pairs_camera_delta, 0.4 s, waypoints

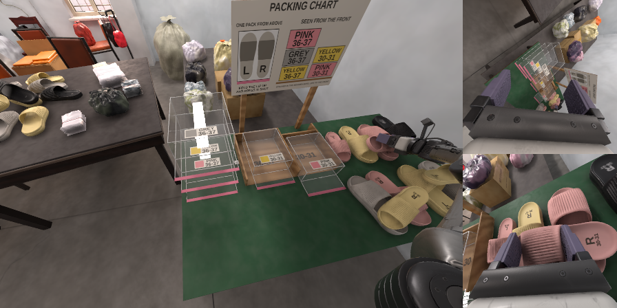R 731 -74 761, -20 -38 90, 97 6 24, 69. L -339 -79 69, -6 -4 100, 45 -90 -1, 94. Base. Head -36 52. Camera 659, 0 -62 -79

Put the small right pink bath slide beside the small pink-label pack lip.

R: position x=+0 y=-28 z=-38 rotation rx=-0.5 ry=+0.2 rz=+0.0 grip=-10 | L: position x=+0 y=+0 z=+0 rotation rx=+0.0 ry=+0.0 rz=+0.2 | base forward=+0 left=+0 turn_left=+0.0 | head pan=+0.0 tilt=+0.2
